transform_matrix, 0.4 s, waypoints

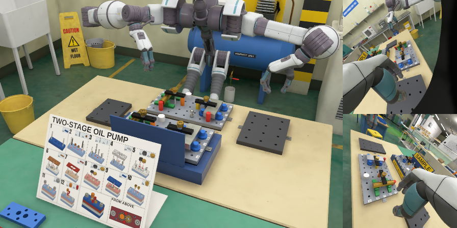R 675 -124 194, 0 0 -100, 77 64 0, 51, tips 21 22 154, 34 93 155, 10 94 154. L 716 500 198, -1 1 -100, -17 99 1, 40, tips 21 -28 153, 33 -88 155, 9 -88 155. Base. Camera 2013 506 877, -78 -29 -55, -35 94 -1
right matrix: -0.644 0.765 0.000 0.675 0.765 0.644 0.001 -0.124 0.001 0.001 -1.000 0.194; gripper: 0.051; thumb: 0.021 0.022 0.154; index: 0.034 0.093 0.155; middle: 0.010 0.094 0.154
left matrix: -0.985 -0.170 -0.006 0.716 -0.170 0.985 0.005 0.500 0.005 0.006 -1.000 0.198; gripper: 0.040; thumb: 0.021 -0.028 0.153; index: 0.033 -0.088 0.155; middle: 0.009 -0.088 0.155
base: 0.000 0.000 0.000

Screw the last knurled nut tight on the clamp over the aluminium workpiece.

right matrix: -0.637 0.771 -0.008 0.671 0.771 0.637 -0.006 -0.160 0.001 -0.010 -1.000 0.193; index: 0.034 0.094 0.155
left matrix: -0.985 -0.170 -0.007 0.717 -0.171 0.985 0.006 0.501 0.006 0.007 -1.000 0.197; thumb: 0.022 -0.027 0.153
